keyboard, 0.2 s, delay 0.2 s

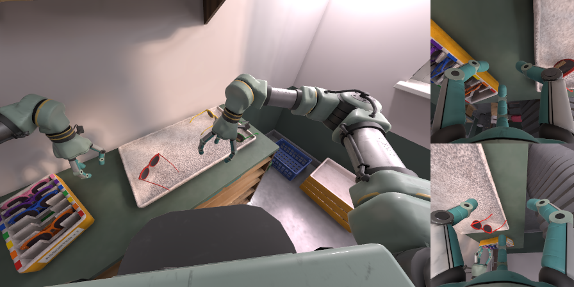R 1 432 340, -32 94 -13, -10 -17 -98, 96, tips 0 -56 147, 48 28 147, -48 28 147. L -474 472 289, -5 99 -12, 66 12 74, 55, tips 0 35 147, 31 -18 146, -31 -18 146. Base. Camera 599, 0 76 65, 100 0 0

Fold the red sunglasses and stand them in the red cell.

L> d44 w24 i1 e18 l2
